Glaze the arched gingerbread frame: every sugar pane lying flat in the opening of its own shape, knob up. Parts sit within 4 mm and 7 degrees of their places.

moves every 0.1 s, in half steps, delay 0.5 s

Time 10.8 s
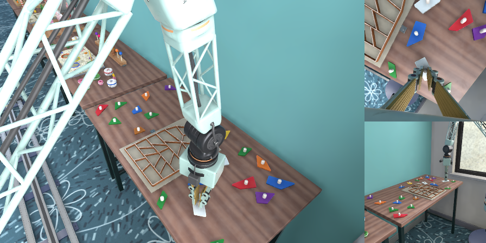C542 R511701369500600500586500450013e482505349

R424500577503482503500
R422500578503482503500
R423500579503482503500
R422500578503482503500
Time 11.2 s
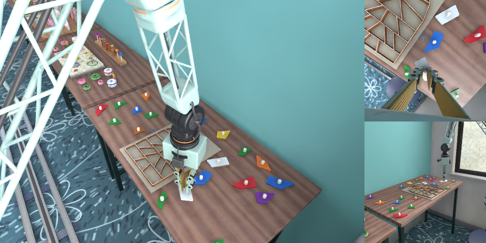C542 R497697383501600499591499459013e470501357

R422500578503482503500
R422502578503482503500
R422502578503482503500
R424504577503482503500
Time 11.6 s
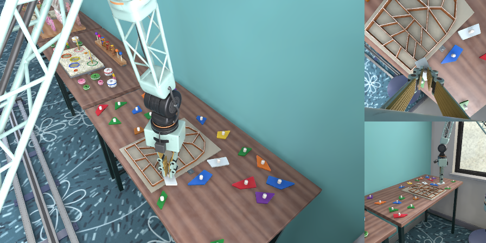C542 R481698399501600499596498471013e458501368

R424508577504482504500
R424514577504484504500
R431516570503486503500
R442516561503486503500
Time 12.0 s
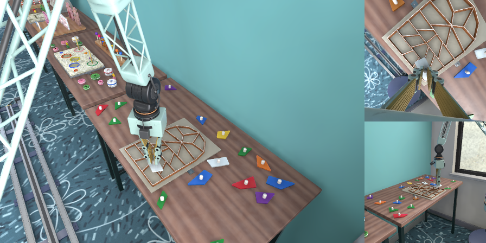C542 R466698415502600499599498484013e445502379

R458516543503490503500
R473514527503494503500
R488508514
R497504505503498503500
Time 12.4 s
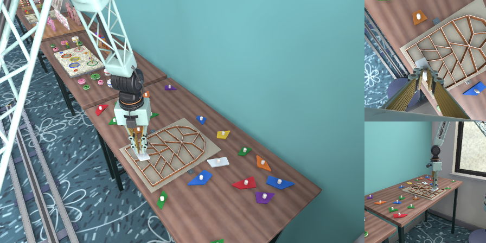C542 R450699430501600499600499496013e434505388

hold
hold
R500516500501500501500
R500530503
